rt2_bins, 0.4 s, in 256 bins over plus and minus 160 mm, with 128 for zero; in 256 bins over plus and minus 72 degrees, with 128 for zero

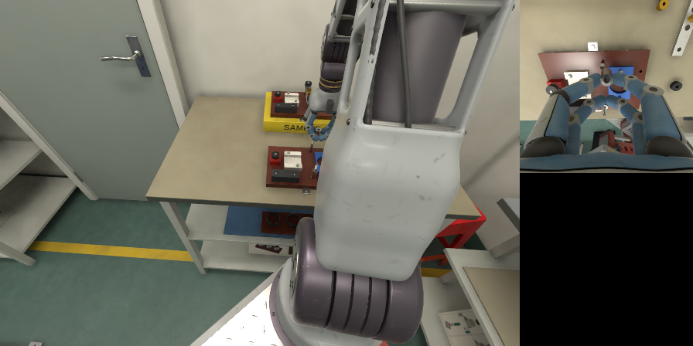R 604 -346 118, 0 -1 -100, -68 -73 0, 12, tips 18 -13 146, 18 15 147, -18 5 144, -18 -8 145. Base. Camera 287 141 543, 52 -42 -74, -63 -78 0

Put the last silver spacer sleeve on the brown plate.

0 134 129 125 128 128 128 255 128 128 128 128 128 128 128 128 128 128 128 128 128 128 128
